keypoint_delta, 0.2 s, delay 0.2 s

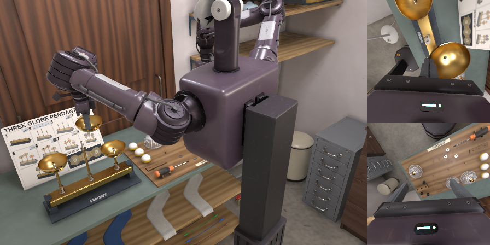R 101 569 1378, 7 100 -2, -95 6 -30, 110. L -409 594 1053, 0 100 0, -21 0 98, 1. Base. Camera 933, -2 49 87, 100 4 0

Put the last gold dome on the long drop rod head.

R500500500 L497497500500500494499500503 B500500500
